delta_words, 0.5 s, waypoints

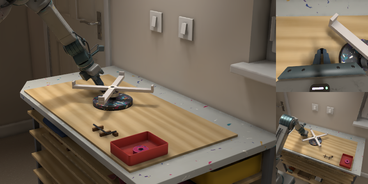R -155 568 1709, 44 87 25, 59 -7 -81, 8. Camera 599, 0 33 95, 100 1 0

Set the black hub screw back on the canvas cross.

R right 16 up 59 near 33 tipnear 4 cw 2 tipleft 8 close 3
